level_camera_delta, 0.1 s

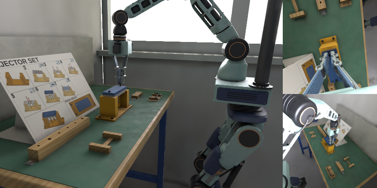R -97 201 992, 0 100 1, 96 0 -28, 8. Base. Camera 346, 0 26 97, 100 -2 0

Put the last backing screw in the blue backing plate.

R500504500500500500492
